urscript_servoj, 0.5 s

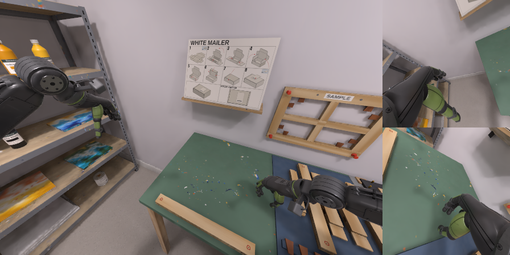R joints 101 81 -122 123 67 -35 20, 405 -289 63, 0 0 -100, 86 52 0, 36, tips 15 21 125, 24 72 125, 6 72 125, -10 40 66, -22 39 60. L joints 94 64 -61 102 76 -91 35, 502 330 338, 1 0 -100, -100 0 -1, 96, tips 15 12 123, 21 -106 124, 4 -106 125, -13 -107 122, -28 -104 102. Torso joints 399. Base. Camera 111 4 589, 84 4 -54, 5 -100 0
servoj([1.7555, 1.4078, -2.1356, 2.1388, 1.1610, -0.6145, 0.3518]) # right
rq_move(160) # right
set_thumb([0.015, 0.021, 0.125]) # right
set_index([0.024, 0.072, 0.125]) # right
set_middle([0.006, 0.072, 0.125]) # right
set_ring([-0.010, 0.040, 0.066]) # right
set_little([-0.022, 0.039, 0.060]) # right
servoj([1.6457, 1.1132, -1.0731, 1.7845, 1.3249, -1.5875, 0.6039]) # left
rq_move(0) # left
set_thumb([0.015, 0.012, 0.123]) # left
set_index([0.021, -0.106, 0.124]) # left
set_middle([0.004, -0.106, 0.125]) # left
set_ring([-0.013, -0.107, 0.122]) # left
set_little([-0.028, -0.104, 0.102]) # left
set_torso([0.399])
set_base([0.000, 0.000, 0.0000])

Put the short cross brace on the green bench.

servoj([1.7677, 1.4434, -2.1244, 1.9840, 1.5817, -0.5997, -0.2130]) # right
set_middle([0.006, 0.072, 0.126]) # right
set_ring([-0.010, 0.040, 0.067]) # right
set_little([-0.021, 0.039, 0.060]) # right
set_base([0.000, 0.000, 0.0001])
